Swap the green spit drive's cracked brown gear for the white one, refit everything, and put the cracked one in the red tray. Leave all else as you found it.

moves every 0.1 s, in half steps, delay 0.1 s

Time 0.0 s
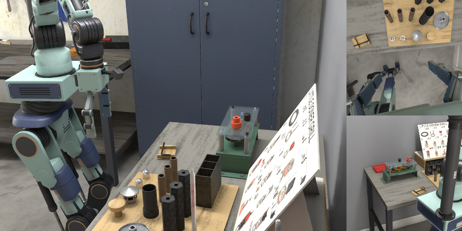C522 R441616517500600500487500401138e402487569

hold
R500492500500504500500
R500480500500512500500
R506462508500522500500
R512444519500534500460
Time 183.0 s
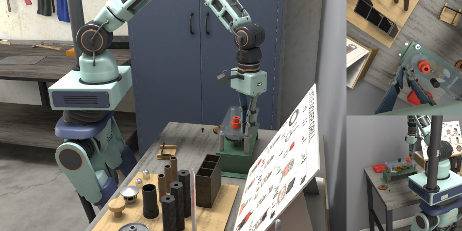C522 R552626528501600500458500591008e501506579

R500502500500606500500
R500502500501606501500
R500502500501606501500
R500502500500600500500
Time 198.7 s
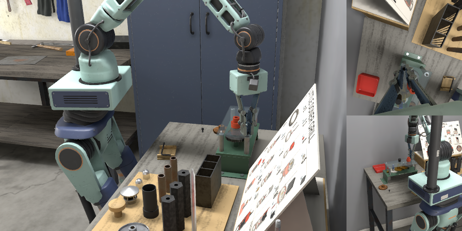C522 R552627528501600500401501483008e495502566

R500502500500606500500
R500502500500606500500
R500502500500606500500
R500502500500606500500
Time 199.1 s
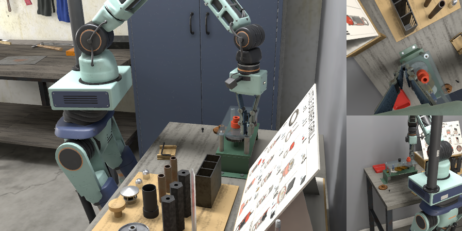C522 R552627528501600500419501559008e498504573

R500502500500608500500
R500502500500606500500
R500502500500606500500
R500502500501606501500
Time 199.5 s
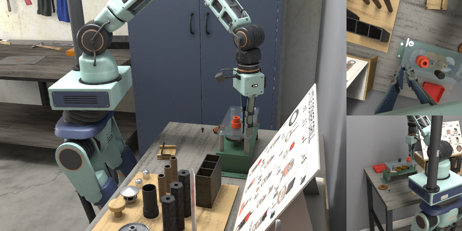C522 R552627528501600500487500599008e502507580

R500502500501606501500
R500502500499608501500
R500502500499598501500
R500502500500560500500
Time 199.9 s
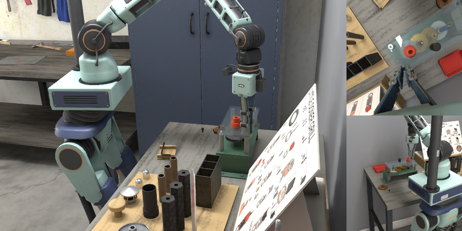C522 R552627528501600500562499578008e505511587

R500502500500522500511
hold
hold
hold
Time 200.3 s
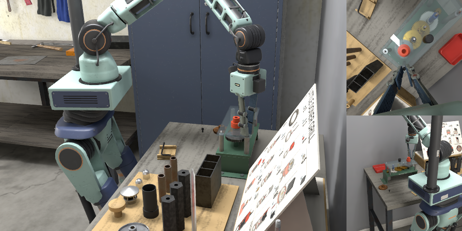C522 R552627528501600500576499565018e506513589

R500502500500492500500
R500502500500454500500
R500502500500414500500
R500502497500396500500
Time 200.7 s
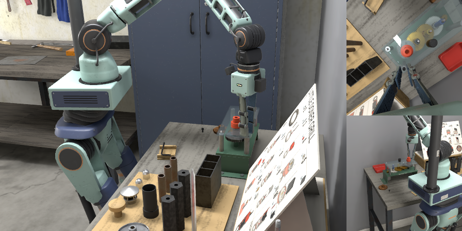C522 R552627528501600500559500581019e506512588

R501502499500392500500e488484475
R500502500500394500500
R497502500500394500500
R499502499500394500500
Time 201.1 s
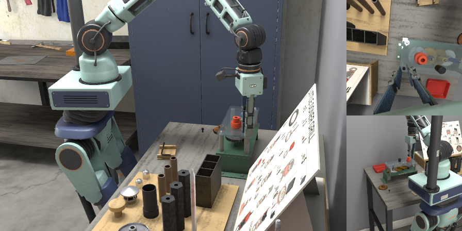C522 R552627528500600500482500598019e503508582

R500502500500392500500
R500502500500392500500
R499502499500394500500
R500502497500394500500
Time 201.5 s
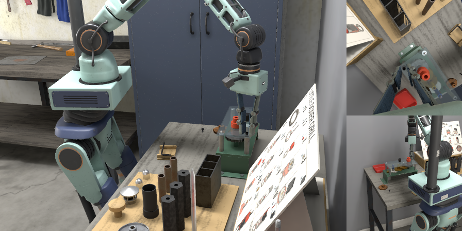C522 R552627528500600500416500555019e499505575

R501502499500394500500
R501502499500394500500
R499502499500392500500
R499502501500392500500
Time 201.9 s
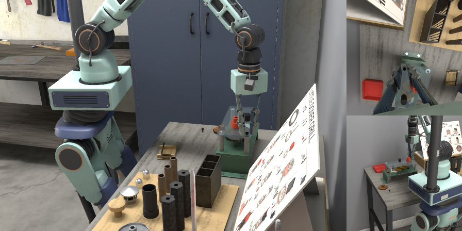C522 R552627528500600500403500478019e496503568

R499502501500394500500
R500502500500394500500
R500502500500392500500
R500502500501392501500
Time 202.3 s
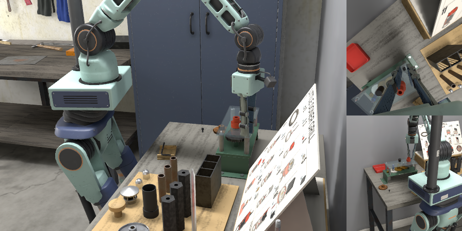C522 R552627528501600499449500414019e492501561

R497502500501394501500
R499502499500394500500
R500502500500392500500
R501502501500392500500
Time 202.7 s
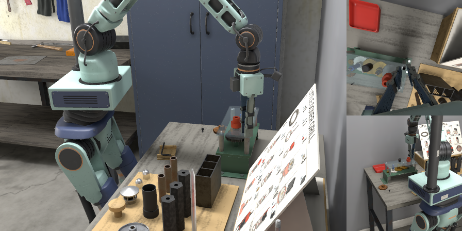C522 R551627528500600500526500404019e489501554

R500502500500392500500
R499502499500394500500
R500502500500394500500
R500502500500394500500
